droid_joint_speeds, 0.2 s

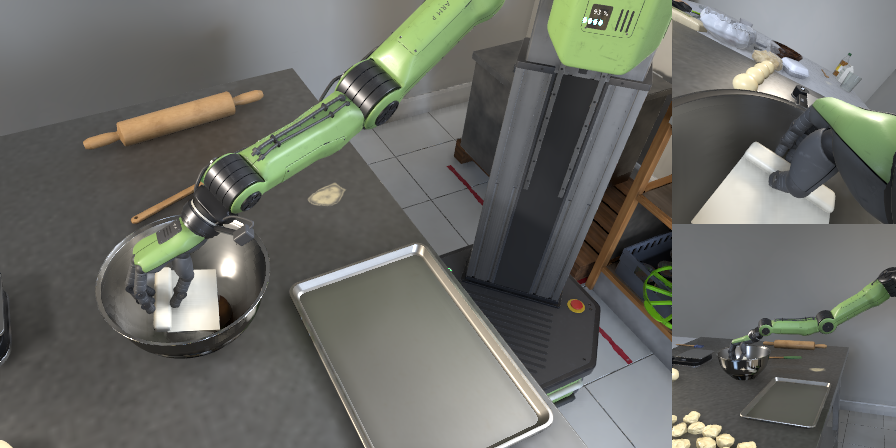R joints 45 30 43 -45 39, 687 -536 864, 26 -7 -96, 63 -74 22, 20, tips 15 27 124, 21 63 126, 4 62 125, -13 59 121. Torso joints 689. Camera 1104 -86 1583, -66 -26 -71, -36 93 0

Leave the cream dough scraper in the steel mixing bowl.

[0.26, -0.04, -0.44, -0.16, 0.14, 0.95, 0.000, 0.000, 0.000, 0.000, 0.000, 0.000, 0.000, 0.000, 0.000, 0.000, 0.000, 0.000, 0.000]
